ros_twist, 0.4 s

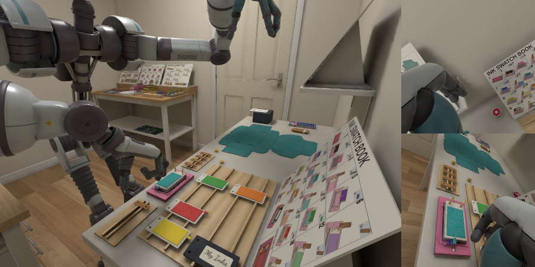R 504 -142 72, 1 -1 -100, 42 91 -1, 34, tips 24 21 138, 23 95 140, 9 54 93. L 659 239 496, 0 0 -100, -100 0 0, 119, tips 22 14 152, 30 -130 154, 6 -130 154. Base. Camera 906 -455 412, -51 78 -36, 84 54 -2

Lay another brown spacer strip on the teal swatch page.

right_twist: {linear: {x: 0.000, y: -0.052, z: -0.067}, angular: {x: 0.04, y: 0.02, z: 0.83}}
right_gripper: {position: 0.034}
right_thumb: {thumb_x: 0.000, thumb_y: 0.000, thumb_z: 0.000}
right_index: {index_x: 0.000, index_y: 0.000, index_z: 0.000}
right_middle: {middle_x: 0.000, middle_y: 0.000, middle_z: 0.000}
left_twist: {linear: {x: 0.000, y: 0.000, z: 0.000}, angular: {x: 0.00, y: 0.00, z: 0.00}}
left_gripper: {position: 0.119}
left_thumb: {thumb_x: 0.000, thumb_y: 0.000, thumb_z: 0.000}
left_index: {index_x: 0.000, index_y: 0.000, index_z: 0.000}
left_middle: {middle_x: 0.000, middle_y: 0.000, middle_z: 0.000}
cmd_vel: {linear: {x: 0.000, y: 0.000}, angular: {z: 0.000}}
